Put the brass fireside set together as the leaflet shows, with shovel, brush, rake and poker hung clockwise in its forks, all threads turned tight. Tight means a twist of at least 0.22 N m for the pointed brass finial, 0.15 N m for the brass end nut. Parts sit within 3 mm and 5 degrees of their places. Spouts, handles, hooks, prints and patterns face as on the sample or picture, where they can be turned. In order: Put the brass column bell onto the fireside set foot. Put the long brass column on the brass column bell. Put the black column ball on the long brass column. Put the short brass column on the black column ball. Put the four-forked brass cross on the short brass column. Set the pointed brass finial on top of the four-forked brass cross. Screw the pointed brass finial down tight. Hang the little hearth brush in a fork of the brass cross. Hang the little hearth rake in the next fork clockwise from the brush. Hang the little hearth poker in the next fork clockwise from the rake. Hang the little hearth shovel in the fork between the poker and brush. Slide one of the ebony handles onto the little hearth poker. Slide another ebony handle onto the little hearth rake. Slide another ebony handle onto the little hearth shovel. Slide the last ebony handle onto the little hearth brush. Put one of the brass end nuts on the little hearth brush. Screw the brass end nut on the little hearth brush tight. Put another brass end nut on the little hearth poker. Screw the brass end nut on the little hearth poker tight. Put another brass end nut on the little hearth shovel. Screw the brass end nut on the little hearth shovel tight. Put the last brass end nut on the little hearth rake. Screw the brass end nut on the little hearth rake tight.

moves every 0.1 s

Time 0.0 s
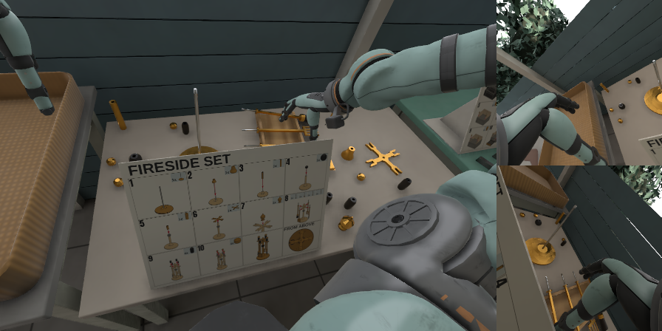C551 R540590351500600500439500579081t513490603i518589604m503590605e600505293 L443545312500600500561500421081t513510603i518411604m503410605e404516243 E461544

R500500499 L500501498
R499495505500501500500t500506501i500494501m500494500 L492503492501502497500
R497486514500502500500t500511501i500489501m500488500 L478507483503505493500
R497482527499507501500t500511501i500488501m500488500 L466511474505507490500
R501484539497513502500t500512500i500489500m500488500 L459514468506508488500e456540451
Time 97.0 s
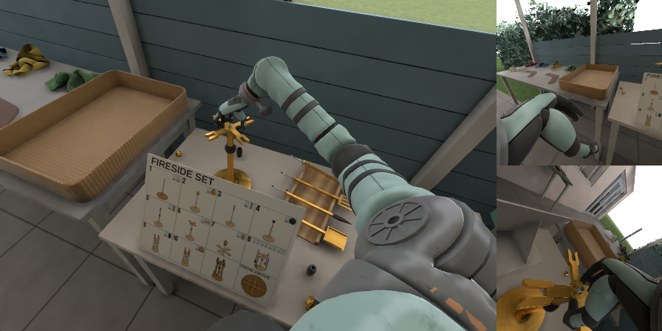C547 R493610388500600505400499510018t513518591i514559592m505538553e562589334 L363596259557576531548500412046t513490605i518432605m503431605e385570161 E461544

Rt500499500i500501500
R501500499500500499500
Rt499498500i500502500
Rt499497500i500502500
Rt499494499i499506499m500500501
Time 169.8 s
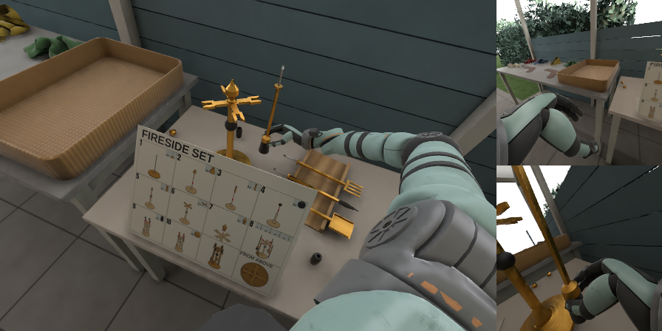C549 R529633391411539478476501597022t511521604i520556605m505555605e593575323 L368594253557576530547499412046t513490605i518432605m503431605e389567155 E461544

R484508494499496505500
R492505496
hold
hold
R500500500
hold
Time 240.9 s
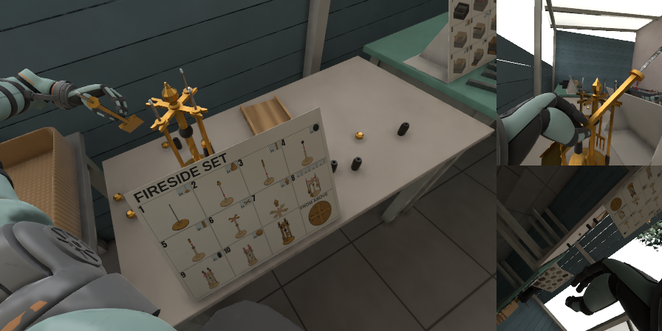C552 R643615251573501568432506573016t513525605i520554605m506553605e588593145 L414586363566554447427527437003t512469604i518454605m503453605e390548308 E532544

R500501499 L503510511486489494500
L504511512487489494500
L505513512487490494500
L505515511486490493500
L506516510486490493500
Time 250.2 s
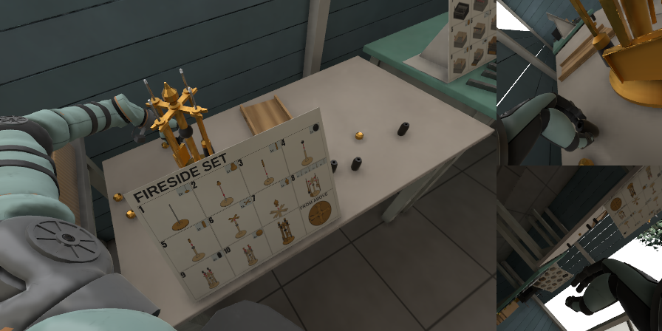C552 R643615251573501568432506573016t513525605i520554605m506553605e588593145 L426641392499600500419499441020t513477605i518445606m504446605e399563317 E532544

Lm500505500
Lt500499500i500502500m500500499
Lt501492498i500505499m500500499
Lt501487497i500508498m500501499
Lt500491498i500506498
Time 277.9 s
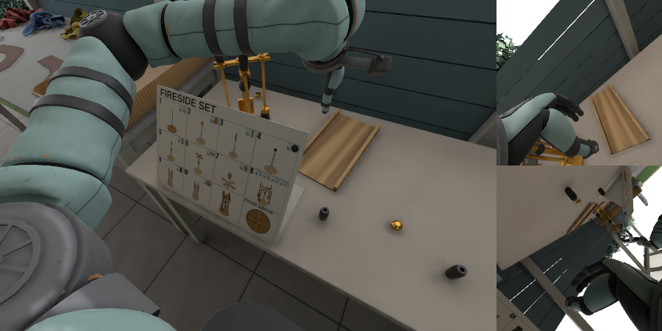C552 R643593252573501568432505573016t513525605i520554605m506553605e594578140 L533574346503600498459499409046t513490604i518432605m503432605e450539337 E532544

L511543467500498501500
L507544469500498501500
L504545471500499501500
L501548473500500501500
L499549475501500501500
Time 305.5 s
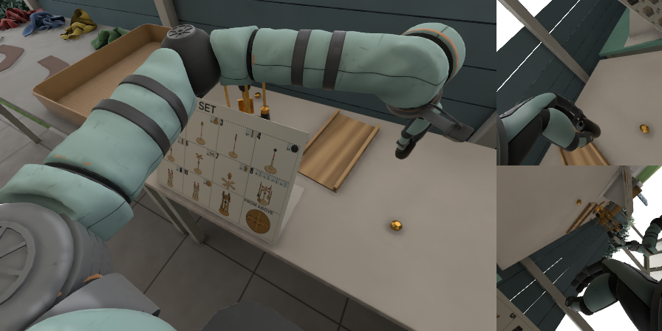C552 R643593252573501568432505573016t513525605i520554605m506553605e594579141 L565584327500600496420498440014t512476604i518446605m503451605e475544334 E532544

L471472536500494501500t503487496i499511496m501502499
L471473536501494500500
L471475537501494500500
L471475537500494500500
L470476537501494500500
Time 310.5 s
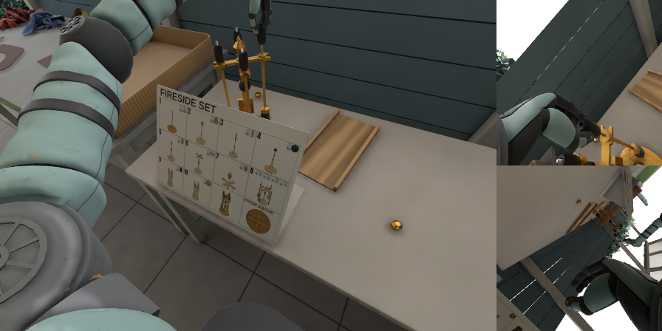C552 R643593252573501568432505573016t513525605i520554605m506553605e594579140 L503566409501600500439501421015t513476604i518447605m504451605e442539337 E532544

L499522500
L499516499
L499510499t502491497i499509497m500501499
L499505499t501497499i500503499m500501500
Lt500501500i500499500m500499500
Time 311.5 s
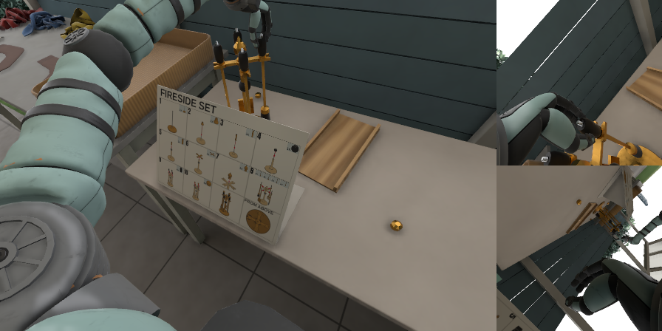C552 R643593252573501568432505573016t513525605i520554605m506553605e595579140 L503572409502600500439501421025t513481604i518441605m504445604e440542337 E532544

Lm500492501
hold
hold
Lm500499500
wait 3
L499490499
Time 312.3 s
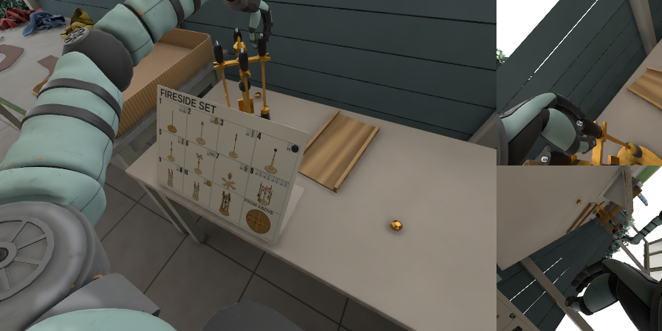C552 R643593252573501568432505573016t513525605i520554605m506553605e595579140 L503572409502600500439501421032t513483604i518439605m504438605e440542337 E532544

L499479499
L499474499
L499476499
L499485499
hold
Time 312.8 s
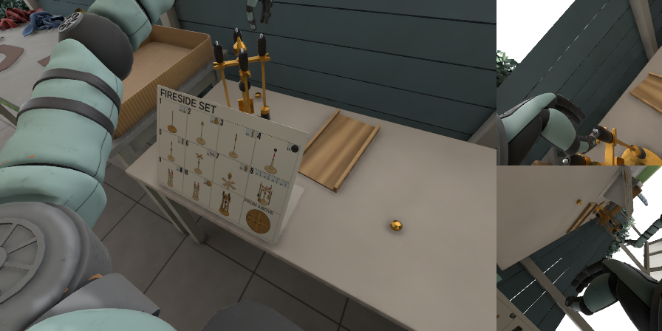C552 R643593252573501568432505573016t513525605i520554605m506553605e594579141 L503561409502600500439501421032t513483604i518439605m504438605e442538337 E532544

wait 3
Li500499500
Lt499502501i500495501m500498500
Lt499511502i500487502m500491501
Lt500520500i501478500m501482501
Lt500523498i502479498m502477500
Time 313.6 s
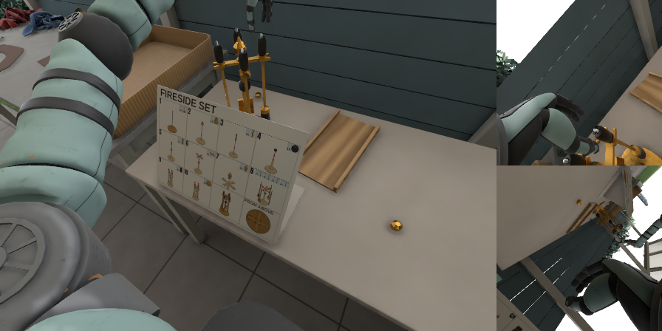C552 R643593252573501568432505573016t513525605i520554605m506553605e595579140 L503561409502600500439501421046t512490606i518430607m504433606e442537337 E532544

Lt500517497i502485497m502481499
Li501493498
Lt500504499m500495499
hold
hold
hold
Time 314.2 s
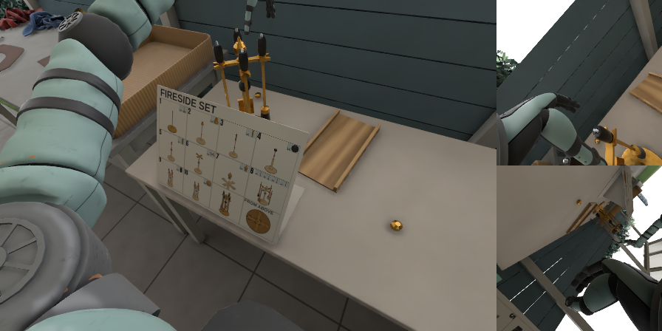C552 R643593252573501568432505573016t513525605i520554605m506553605e595579140 L503561409502600500439501421081t512511603i520411604m505410605e442537337 E532544

hold
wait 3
L510505487t500491501i500508501m500505500
L521510474t500486501i500513501m500510500
L527513466t500485501i500514501m500512500
L530516462t500488500i500512500m500512500
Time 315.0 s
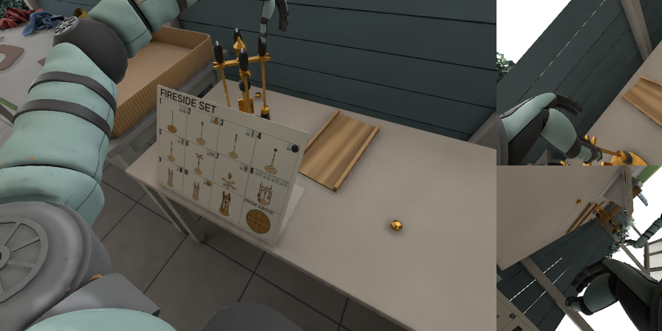C552 R643593252573501568432505573016t513525605i520554605m506553605e595579140 L511564400502600501439502420065t513498604i520423605m505419605e439539336 E532544

L531519461t500495500i500505500m500512500e500499500
L531520461t500495500i500504500m500505500e504500501
L530521461499501500500i500503500m500505500
L530522461t500495500i500502500m500501500
L530521462t500499500i500501500m500502500
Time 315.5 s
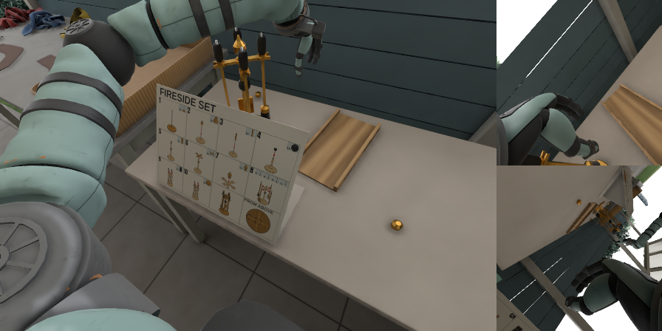C552 R643592251573501568432505573016t513525605i520554605m506553605e594578140 L529576376502600500439501421047t513489605i520431605m505430605e442540337 E532544

L529523462t500497500i500502500m500502500
L529524462t500501500i500501500m500501500
L529525462
L528525463i500499500
L528526463
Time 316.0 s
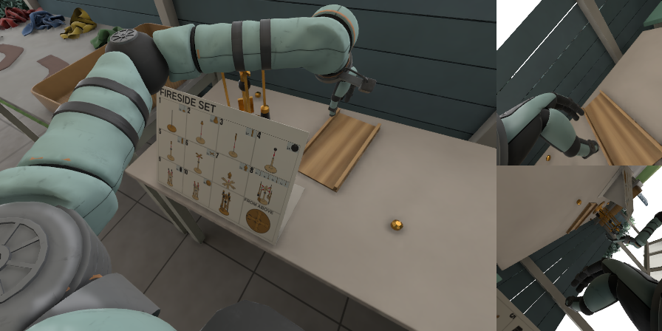C552 R643592251573501568432505573016t513525605i520554605m506553605e594578140 L545589355502600500439501421046t513490605i520432605m505431605e453545338 E532544

L528527463
L527528464
L526529464500500501500
L526529464
L526530465
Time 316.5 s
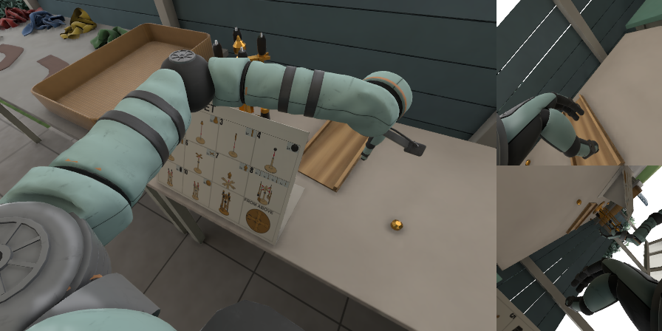C552 R643592251574502568432505573016t513525605i520554605m506553605e594578140 L559603337500600500439500421046t513490605i520431605m505431605e471553335 E532544

L526531465
L525531465
L524532466e532517482
L523533467500500500500
L522534468
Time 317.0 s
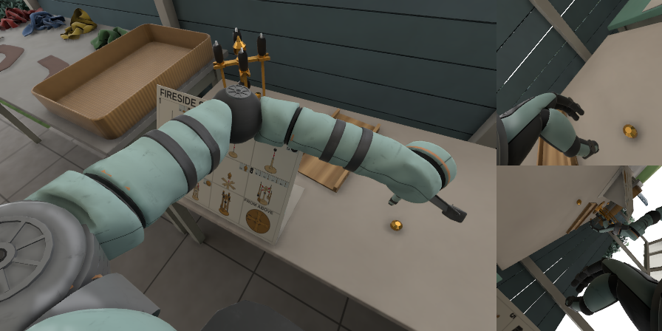C552 R643593252574501568432505573016t513525605i520554605m506553605e594578140 L573621319500600500439500421046t513490605i520431605m505431605e489563325 E532544

L518530473
L513524480
L506517489
L501510497
L499504500
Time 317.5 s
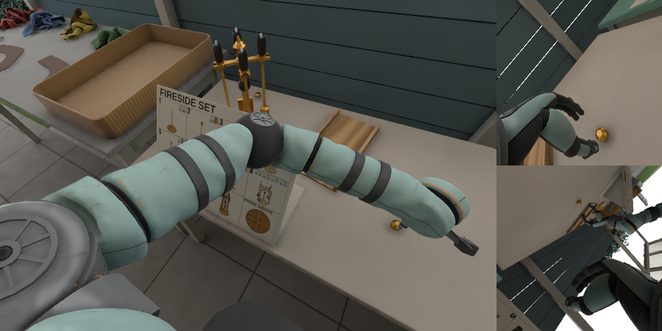C552 R643593252573501568432505573016t513525605i520554605m506553605e594578140 L579632310500600500439500421046t513490605i520431605m505431605e497571318 E532544

hold
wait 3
L498501501
hold
L499500500
hold
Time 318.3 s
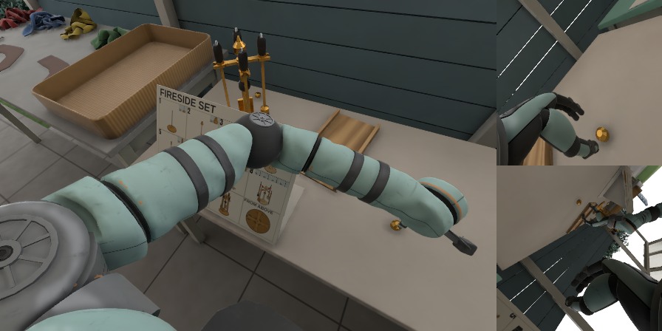C552 R643593252573501568432505573016t513525605i520554605m506553605e594578140 L579632310500600500439500421046t513490605i520431605m505431605e496571318 E532544

hold
L499510500t500497500i500503500m500503500
L500519500t500495500i500505500m500505500
L500523500i500505500m500505500
L499524500t500495500i500505500m500505500
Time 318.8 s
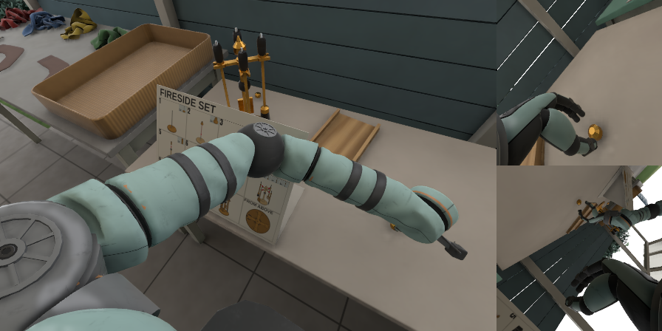C552 R643593252573501568432505573016t513525605i520554605m506553605e594578140 L579639310500600500439500421039t513486605i520435605m505435605e497575316 E532544

L499521500t500497500i500502500m500501500e502507494
L499517499t500492499i500504499m500504499
L499510500t500499500i500501500m500501500
L498504500
hold
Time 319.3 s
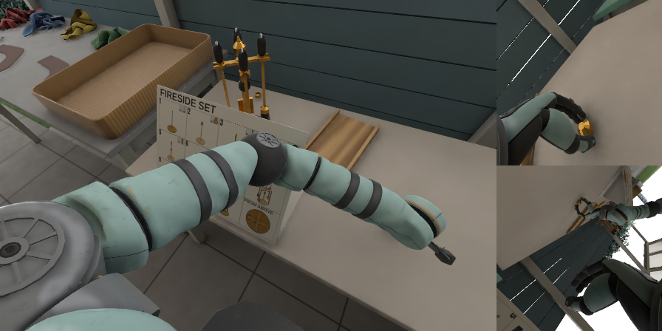C552 R643593252573501568432505573016t513525605i520554605m506553605e594579141 L579646310500600500439500421031t513482604i520438605m505438605e497578313 E532544

Lt500498500i500503500m500502500
Lt500495500i500505500m500505500
Li500505500
Lt500496500i500505500m500505500
Lt500496500i500505500m500505500
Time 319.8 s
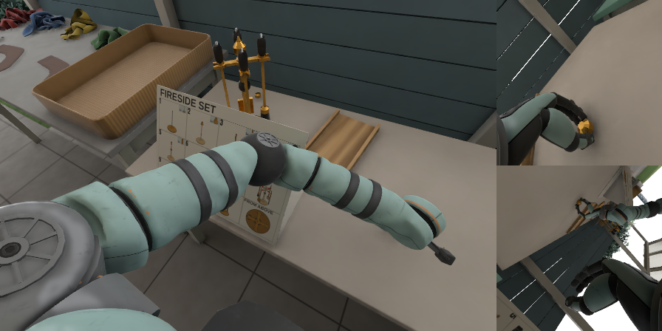C552 R643593252573501568432505573016t513525605i520554605m506553605e594579141 L579646310500600500439500421022t513478605i520444605m505443605e497578314 E532544

Lt500496500i500506500m500505500
Lt500501500i500500499m500505500
Lt500498500i500502500m500501500
Lt501491498i499505499m500502499
Lt501485496i499508498m500504498
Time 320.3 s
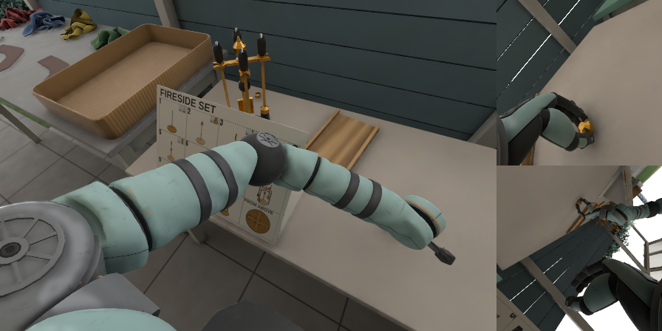C552 R643593252573501568432505573016t513525605i520554605m506553605e594579141 L579646310500600500439500421018t512477605i520446606m505447605e497578314 E532544

hold
Li499508498m500505498
Lt502487497
Li498509498m500506498
hold
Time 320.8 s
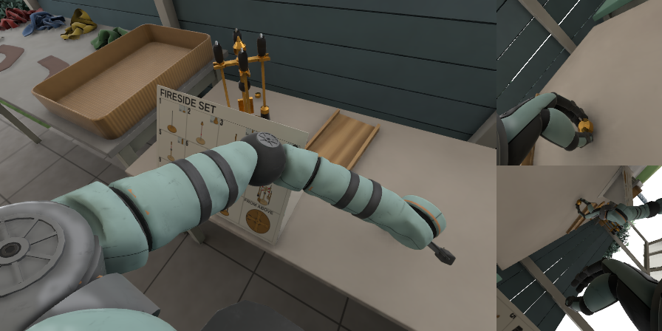C552 R643593252573501568432505573016t513525605i520554605m506553605e594579141 L579646310500600500439500421016t512476605i521446606m505448605e497578314 E532544

L499499500
L499488500
L498475502500499500500
L492464509499495500500
L485459516498490499500t503486496e489476519
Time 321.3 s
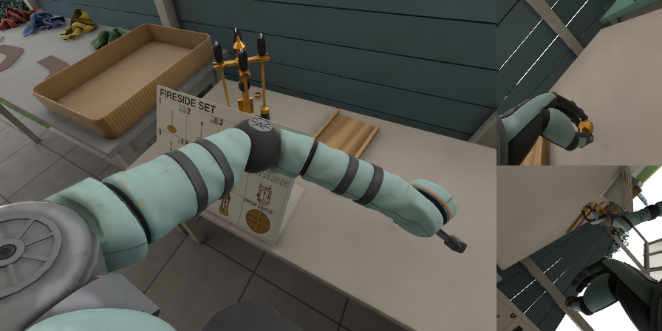C552 R643593252573501568432505573016t513525605i520554605m506553605e594579141 L578636312500600499442499419016t512476605i520447606m506448605e495574318 E532544

L480459522498487499500t504484495i498509497m499506497
L476463525498486500500t504482494i498510496m499507497
L474467527498486500500
L472468529499485500500i498511496
L470470530499485500500
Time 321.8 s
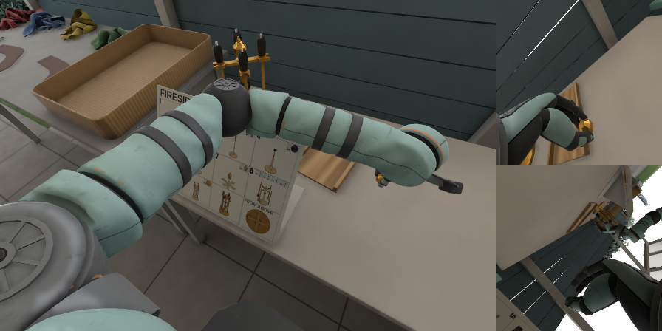C552 R643593252573501568432505573016t513525605i520554605m506553605e594579141 L564615327503600496467497406016t513475604i520446606m505449605e485562328 E532544

L469471530499485500500
L467472530499484501500t501484495
L467474528499485501500
L470477523499490500500
L475482518
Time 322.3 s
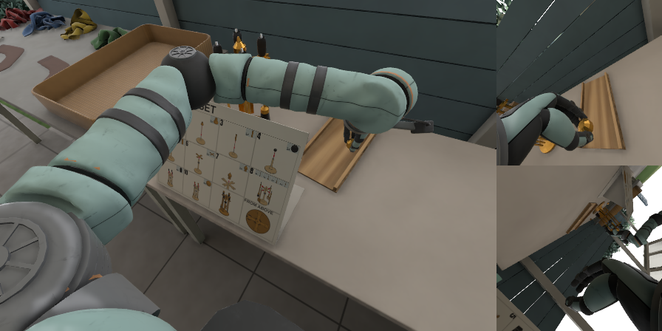C552 R643593252573501568432505573016t513525605i520554605m506553605e594579141 L548601342504600495489495401016t513475604i520446606m505449605e472551335 E532544

L485490511
hold
hold
hold
hold
hold
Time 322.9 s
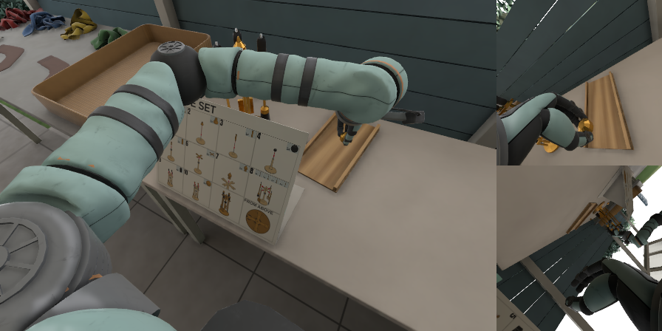C552 R643593252573501568432505573016t513525605i520554605m506553605e594579141 L546599344503600495489495401016t513475604i520446606m505449605e468550336 E532544

R498494499e500496500 L499494499501499500500e501488498
R499486499e500488499 L499485499e500477495
R499479498501500499500e501481499 L498477499e499471493
R498474498e502477499 L498474498e498471493
R498476500e503477499 L498477499e498475493
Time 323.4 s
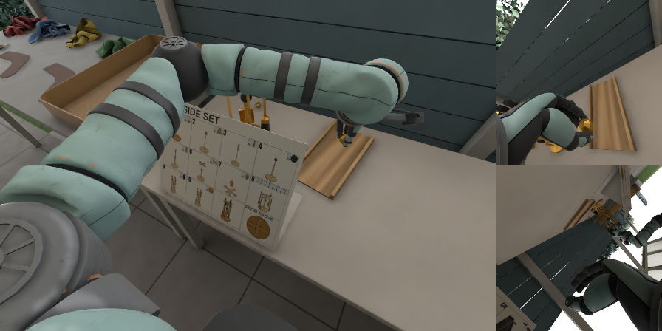C550 R645591255574500568432505574016t513525605i520554605m506553605e596579143 L549597347503600496490496401016t513475604i520446606m505449605e471546337 E532544

R499480501e502479500 L499480500e499478493
R500482500e501480500 L500482500e499479493
R499481499e501479500 L499482500e499479493
R498482500e501479500 L499482500e499480494
R499485500499500501500e501481501 L499486500t500484495e499483494
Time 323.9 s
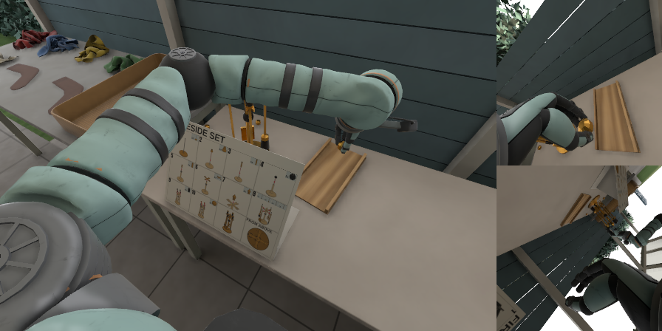C548 R648593260574500567433505574016t513525605i520554605m506553605e600581148 L552599352503600496490496401016t513475604i520446606m505449605e474547339 E532544

R500493500e500488502 L499494500e500490495
R499500500 L499500500
L499502500
hold
hold
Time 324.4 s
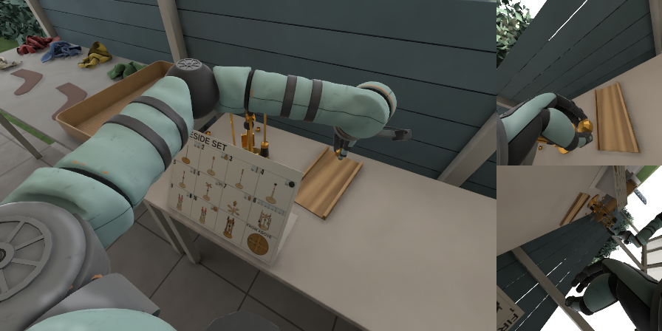C547 R649597262574502567433505574016t513525605i520554605m506553605e601584150 L554603354503600495490496401016t511475604i520446606m505448605e475550339 E532544

hold
B499503496
B498513486
B496526471
B494539457
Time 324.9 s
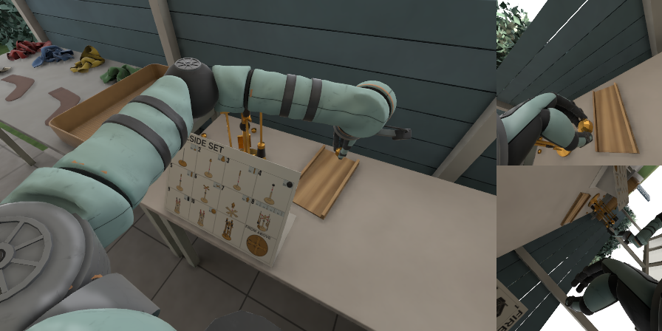C547 R649597262574502567433505574016t513525605i520554605m506553605e599583151 L553603354503600496490496401016t511475604i520446606m504448605e472550340 E532544

B493549446
B493556438
B493559434
B493559435
B493555439
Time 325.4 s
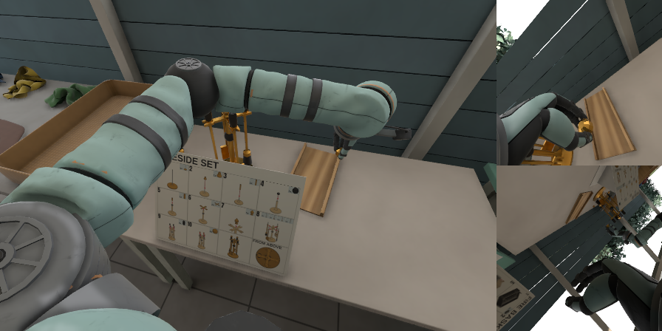C547 R650596262574501567433505574016t513525605i520554605m506553605e601583151 L554602354503600496490496401016t511475604i520446606m504448605e476550339 E532544

Lt503484495 B494548446
B495538458
B496526471
B498512486
hold
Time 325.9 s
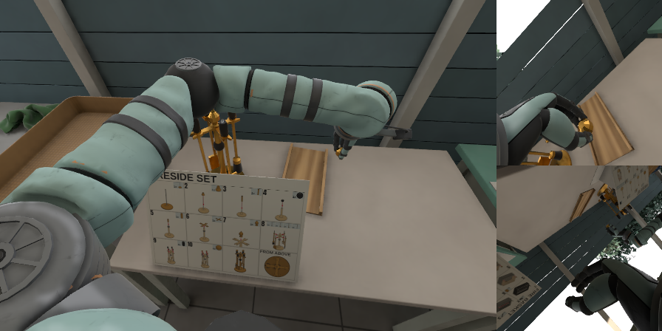C547 R650596261574501567433506574016t513525605i520554605m506553605e602583150 L554602354504600495490496401016t512475604i520446606m505448605e477550339 E532544

hold
hold
hold
hold
hold
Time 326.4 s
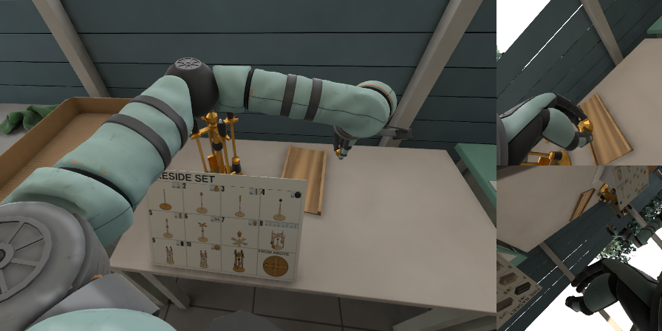C547 R650596261574502567433505574016t513525605i520554605m506553605e601583150 L554602354503600496490496401016t512475604i520446606m505448605e475550339 E532544

hold
hold
L487492507500498500500
L472483516500494500500
L463479521501489499500
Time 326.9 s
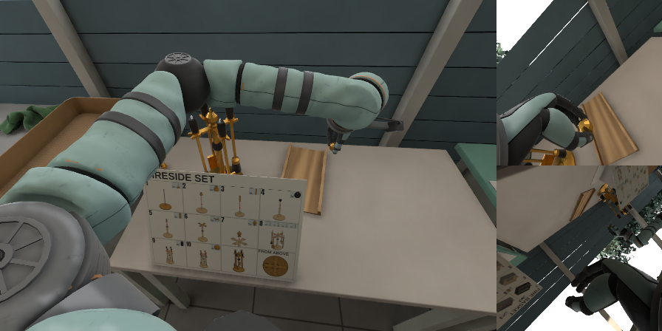C547 R649597262574502567433505574016t513525605i520554605m506553605e601583150 L548599358503600496494496400016t512475604i520446606m505448605e470547340 E532544

L459478523501484499500
L458478525501482500500
L457479526500482500500
L456481526500483500500
L455483527501483501500
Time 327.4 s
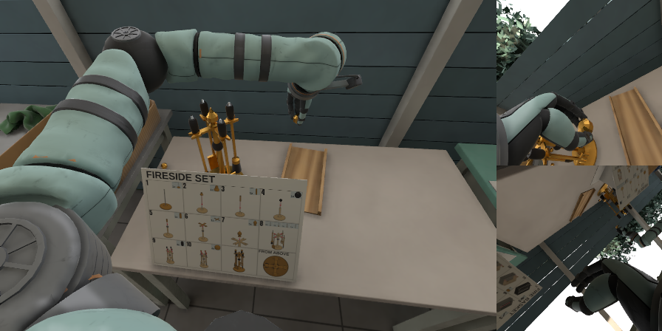C547 R649596262574502567433505574016t513525605i520554605m506553605e601583150 L526587372506600498525497403016t512475604i520446606m505448605e454538341 E532544

L455486527501482501500
L455488527500483501500
L454491527500483502500
L454495528500483502500
L455500528500484502500
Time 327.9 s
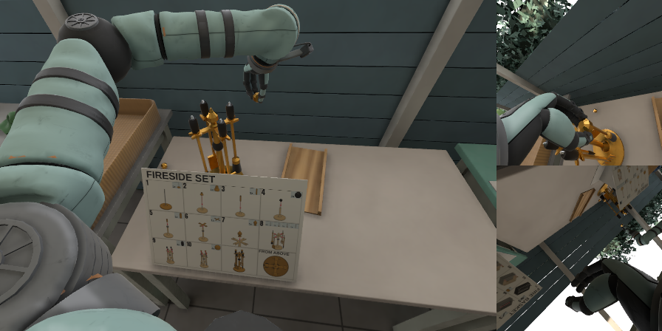C547 R650596262574502567433505574016t513525605i520554605m506553605e601583150 L504581386504600500552498415016t512475604i520446606m505448605e443534340 E532544

L456505527500485503500
L462510523500486503500
L470512517500489502500
L484511509500494501500
L495508502
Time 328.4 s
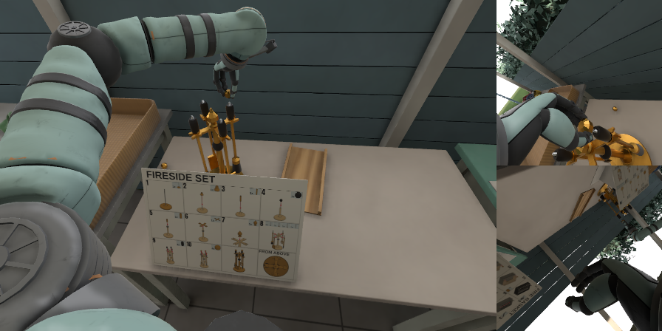C547 R650596261574502567433505574016t513525605i520554605m506553605e601583150 L484586399500600499572499430016t512475604i520446606m505448605e439536340 E532544

L500505499
L500502499
hold
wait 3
L500501498
hold
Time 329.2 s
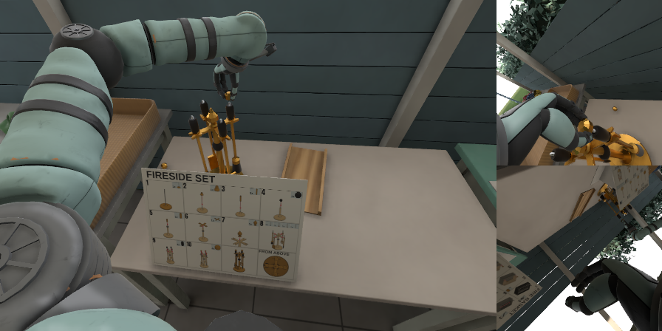C547 R650596262574502567433505574016t513525605i520554605m506553605e601583150 L484587399500600500572500430016t512475604i520446606m505448605e439537340 E532544

hold
L499500499
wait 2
L499502499
L498504500
L498505500
L498505499
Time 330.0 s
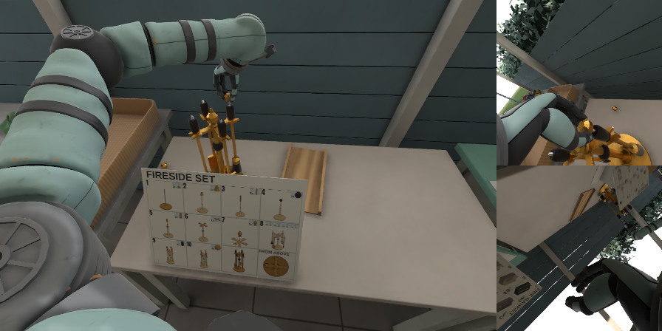C547 R650596262574502567433505574016t513525605i520554605m506553605e601583150 L484588399500600500572500430016t512475604i520446606m505448605e439537340 E532544

L499505499
L499504500
L499504500
L499505499
L499505499
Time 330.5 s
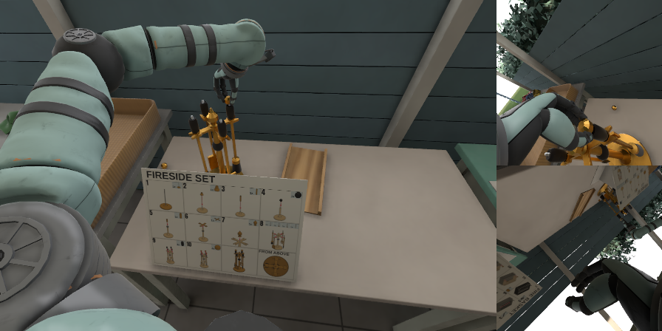C547 R650596262574502567433505574016t513525605i520554605m506553605e601583150 L483591399500600500572500430016t512475604i520446606m504448605e439538340 E532544

L499505499
hold
L499500499
hold
hold
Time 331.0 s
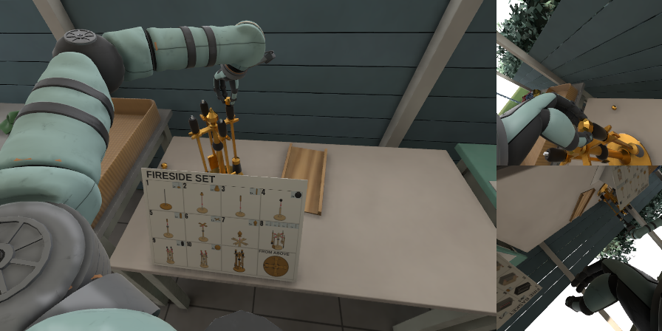C547 R650596261574502567433505574016t513525605i520554605m506553605e601583150 L483591399500600500572500430016t512476604i520446606m504449605e439538340 E532544

hold
hold
hold
L500501499500515500500t501482494i499512496
L499501499500531500500t502480494i499513496m500508497
L498501499500543500500t502480493
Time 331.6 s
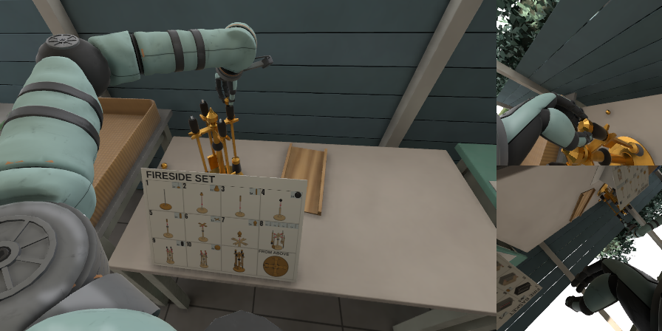C547 R649596262574502567433505574016t513525605i520554605m506553605e601583150 L483591399500600500548500412015t512475604i521446606m505449605e433539339 E532544

L499501500500551499500
L499501500500555499500
L499501500500556500500m500508496
L500501499500556500500
L500501500499555499500
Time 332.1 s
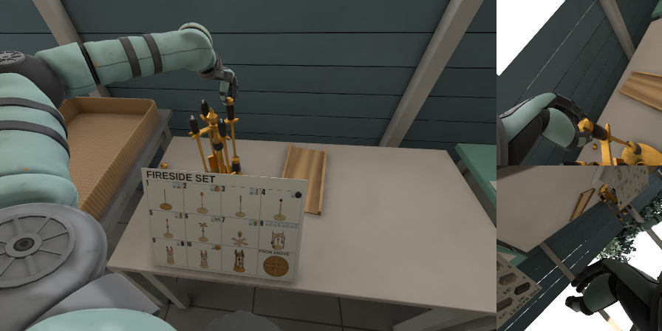C547 R650596262574501567433505574016t513525605i520554605m506553605e601583150 L483591399499600499449499414015t512475604i521446606m505449605e416542332 E532544

L499501500500555499500
L499501500500556499500
L500501500500555500500
L501501500500554499500t502485496i497510497m500506498
L501500500500547499500t501495499i499503499m500502499
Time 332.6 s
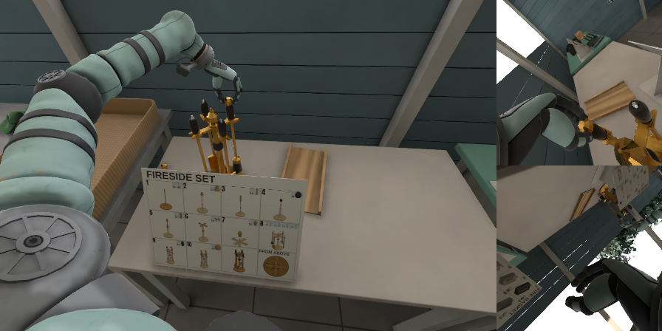C547 R650596261574502567433505574016t513525605i520554605m506553605e601583150 L484591399500600500400500498016t512476605i521446606m505449605e425551337 E532544

L501500499500537500500t500501500i500499500m500499500
L500501499501522501500i501499500m500499500
L500501499501506501500t499501500i500498500m500498500e510504502
L499501498500490501500t500502500i500498500m500497500
L498500499500478501500t500505500i500495500m500493500
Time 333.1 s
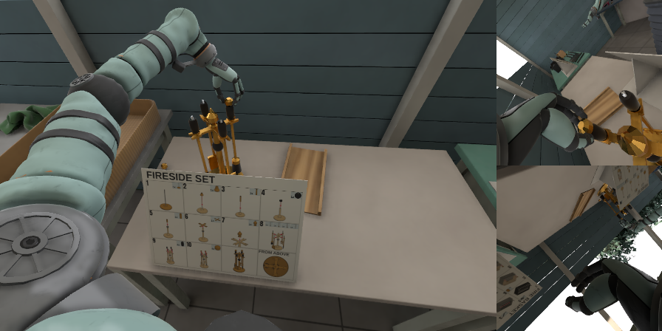C547 R650597262574502567433505574016t513525605i520554605m506553605e601583150 L484592399499600500401499513022t512479605i521443606m505446605e434554340 E532544

L498500499500465500500t501507499i500493499m500492500
L499501499500454500500t501505499i499495499
L499501498500450500500t501502500m501496500
L499500498501449499500
L500500498501450499500
